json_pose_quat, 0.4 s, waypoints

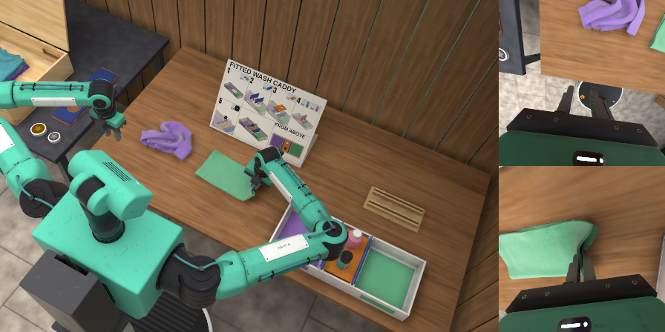R 595 -174 44, 0 16 -99, -7 -99 -16, 7. L 421 310 236, -1 -1 -100, 0 -100 1, 32. Base. Camera -264 -488 1562, 51 21 -84, 46 -89 6
{"right": {"position": [0.595, -0.174, 0.044], "rotation": [0.079, -0.996, 0.033, 0.001], "gripper": 0.007}, "left": {"position": [0.421, 0.310, 0.236], "rotation": [0.004, 1.000, -0.002, -0.007], "gripper": 0.032}, "base": [0.000, 0.000, 0.000]}

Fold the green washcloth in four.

{"right": {"position": [0.599, -0.087, 0.096], "rotation": [-0.013, -1.000, 0.026, 0.002], "gripper": 0.006}, "left": {"position": [0.422, 0.311, 0.235]}}
